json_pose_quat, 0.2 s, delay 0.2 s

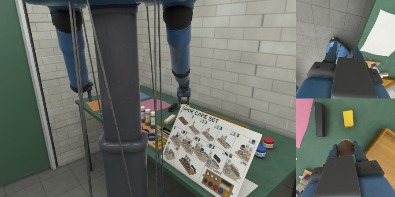R 683 -338 105, 31 -7 -95, -20 -98 0, 49. L 563 346 182, 0 0 -100, 62 -78 0, 51. Base. Camera -823 -110 680, 94 2 -33, 1 -100 -3
{"right": {"position": [0.683, -0.338, 0.105], "rotation": [0.017, 0.982, -0.099, 0.157], "gripper": 0.049}, "left": {"position": [0.563, 0.346, 0.182], "rotation": [0.000, 0.945, 0.328, 0.000], "gripper": 0.051}, "base": [0.000, 0.000, 0.000]}

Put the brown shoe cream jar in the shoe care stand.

{"right": {"position": [0.683, -0.337, 0.107], "rotation": [0.017, 0.982, -0.099, 0.158], "gripper": 0.040}, "left": {"position": [0.564, 0.346, 0.182]}}
